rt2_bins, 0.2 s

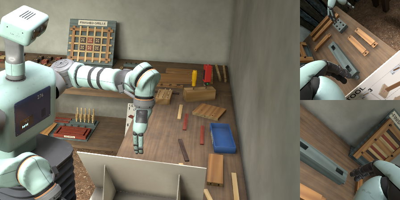R 500 -336 221, 0 0 -100, 100 0 0, 81, tips 13 -10 103, 18 89 104, 3 90 105. L 534 -15 338, -14 42 -90, -28 85 44, 76, tips 13 5 105, 18 -84 105, 3 -83 105. Base. Camera 928 -861 893, -36 84 -41, 92 40 2

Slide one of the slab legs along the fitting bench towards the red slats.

0 128 128 128 128 128 128 0 128 128 128 128 128 128 128 128 128 117 163 127 115 125 125 0 128 128 128 128 128 128 128 128 128 128 128 128
